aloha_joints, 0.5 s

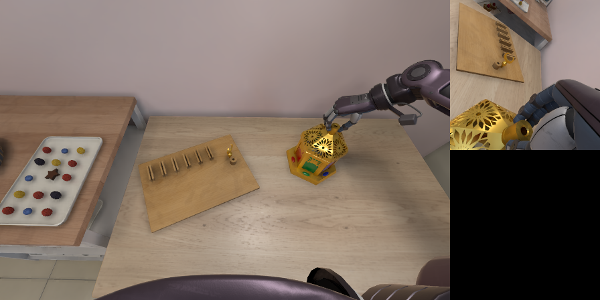R joints 91 67 -104 78 131 -63 -74, 492 -322 199, 1 2 -100, 32 95 2, 16, tips 14 24 104, 20 53 105, 6 52 105, -8 36 48, -18 35 43. Torso joints 672. Base. Head 0 56. Camera 122 -3 631, 56 0 -83, 0 -100 0
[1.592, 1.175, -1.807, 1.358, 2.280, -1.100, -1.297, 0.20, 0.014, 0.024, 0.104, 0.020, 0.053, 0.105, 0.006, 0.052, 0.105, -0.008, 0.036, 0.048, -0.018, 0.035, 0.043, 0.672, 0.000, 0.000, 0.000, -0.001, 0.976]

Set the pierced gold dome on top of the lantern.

[1.590, 1.176, -1.806, 1.358, 2.280, -1.098, -1.298, 0.44, 0.013, 0.015, 0.104, 0.020, 0.063, 0.105, 0.005, 0.064, 0.105, -0.008, 0.035, 0.051, -0.018, 0.034, 0.045, 0.672, 0.000, 0.000, 0.000, -0.001, 0.976]
